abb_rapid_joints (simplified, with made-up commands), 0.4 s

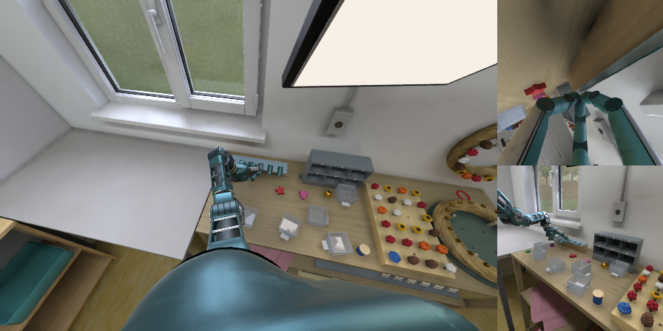R joints 7 38 56 -31 -104 53, 566 -246 85, 11 -89 -44, 52 -32 79, 3, tips 0 -10 153, 9 5 153, -7 4 153. Torso joints 676. Base. Camera 102 -25 765, 59 -21 -78, -33 -94 0
MoveAbsJ [7.2,37.7,55.6,-31.1,-103.5,52.6], v10, fine, tool0;
g_MoveTo 2.5;
Set_thumb [0.0,-10.0,153.5];
Set_index [8.7,5.0,153.5];
Set_middle [-7.5,4.3,153.1];
Set_torso [676.2];
Set_base [0.0,0.0,0.0];

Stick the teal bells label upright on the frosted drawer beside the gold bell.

MoveAbsJ [7.0,37.0,58.3,-32.1,-104.2,52.3], v30, fine, tool0;
g_MoveTo 0.0;
Set_thumb [0.0,-7.2,151.2];
Set_index [4.0,2.4,151.3];
Set_middle [-4.9,2.9,151.1];
Set_base [-0.2,0.0,0.0];
